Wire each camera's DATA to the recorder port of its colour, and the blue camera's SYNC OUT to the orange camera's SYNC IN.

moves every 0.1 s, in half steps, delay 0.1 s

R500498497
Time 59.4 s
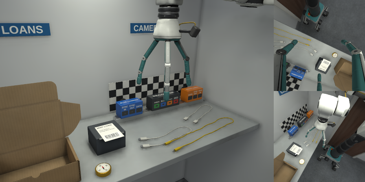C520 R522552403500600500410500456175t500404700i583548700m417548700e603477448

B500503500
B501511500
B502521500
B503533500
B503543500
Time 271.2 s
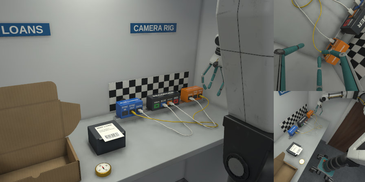C520 R602593523489597520450477584054t500430700i514508700m487508700e658492435

R500498500
hold
hold
hold
hold
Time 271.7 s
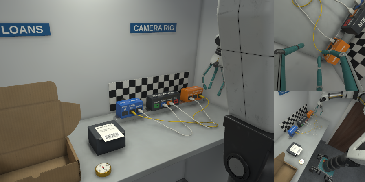C520 R603593523488597520450477584054t500430700i514508700m487508700e659492435

B496505500
B487515500
B476528500
B469537501
B467539501
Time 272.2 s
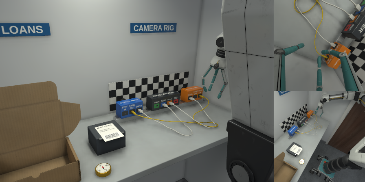C520 R599593512488597520450477584054t500430700i514508700m487508700e654492423

B470534500
B479523500
B490509500
hold
R514510509
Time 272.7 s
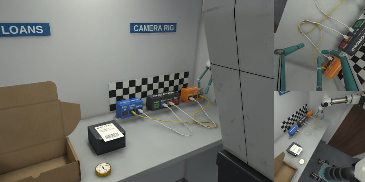C520 R590592498489597520450477583054t500430700i514508700m487508700e648492410

hold
hold
hold
hold
hold
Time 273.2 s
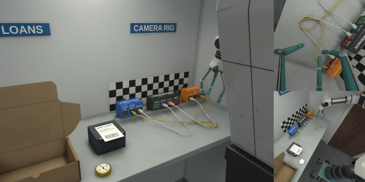C520 R592593499488597520450477584054t500430700i514508700m487508700e648492411

hold
hold
hold
B500500500
hold
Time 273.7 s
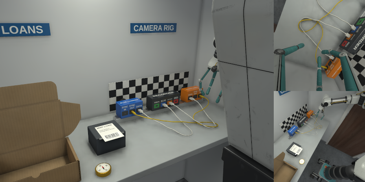C520 R592593499488597520450477583054t500430700i514508700m487508700e648492411

hold
hold
hold
R498496497
hold
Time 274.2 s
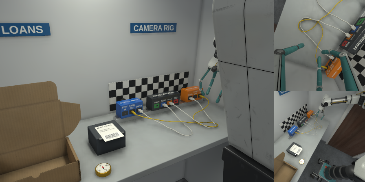C520 R592593499488597520450477583054t500430700i514508700m487508700e648492411

hold
hold
hold
hold
hold
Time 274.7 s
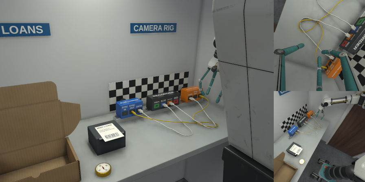C520 R592593499488597520450477583054t500430700i514508700m487508700e648492411

done
